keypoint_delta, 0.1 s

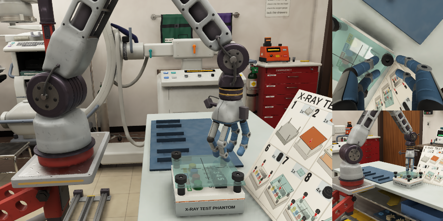R 162 304 677, 0 100 0, 79 0 61, 37, tips 18 -26 147, 18 27 147, -18 26 146, -18 -26 147. Base. Camera 405, -1 26 97, 100 3 0

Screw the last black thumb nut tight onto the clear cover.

R506500508522500478476500523t500500500i500501500m500500500r500501500 B500500500
